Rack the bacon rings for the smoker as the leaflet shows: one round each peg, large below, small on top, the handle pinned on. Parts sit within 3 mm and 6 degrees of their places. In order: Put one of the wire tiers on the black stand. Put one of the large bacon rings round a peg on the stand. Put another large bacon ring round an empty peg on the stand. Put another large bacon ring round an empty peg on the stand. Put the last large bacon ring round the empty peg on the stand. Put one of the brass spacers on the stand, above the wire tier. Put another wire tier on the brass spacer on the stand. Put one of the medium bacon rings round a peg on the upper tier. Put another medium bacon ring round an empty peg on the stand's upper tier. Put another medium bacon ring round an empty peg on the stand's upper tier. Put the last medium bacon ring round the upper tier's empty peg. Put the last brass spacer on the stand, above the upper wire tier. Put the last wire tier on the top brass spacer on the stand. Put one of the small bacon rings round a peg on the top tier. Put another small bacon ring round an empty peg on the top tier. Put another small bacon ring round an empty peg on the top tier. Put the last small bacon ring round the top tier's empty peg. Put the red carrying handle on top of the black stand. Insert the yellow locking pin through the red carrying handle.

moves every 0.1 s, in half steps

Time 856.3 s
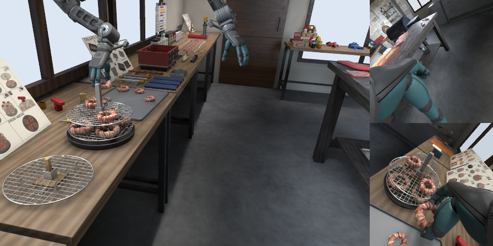C525 R416589531500600501473500404059t515509624i523582625m507583626r490543556e359511615 L562567575500600500438500579096t515512623i521394624m504394625r487393622e566528684

R486484402499462498500
R480486403499462498500
R472490406500462500500
R465492409500462500500
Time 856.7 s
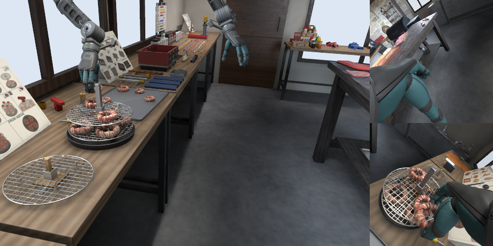C525 R412586511499600501501501400059t515509624i523582625m507583626r490543556e358501601 L562567575500600500438500579096t515512623i521394624m504394625r487393622e566528684

R461496414499462498500e506432429
R456498421499466498500
R456500428499468498500
R463500436500470500500
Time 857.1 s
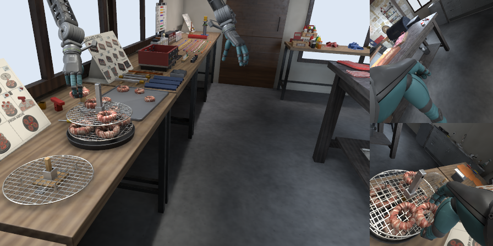C525 R403586495500600501525501403059t515509624i523582625m507583626r490543556e361488586 L562567575500600500438500579096t515512623i521394624m504394625r487393622e566528684

R475498440500472500500
R489498443500474500500
R515500445499472498500
R544502443499466498500
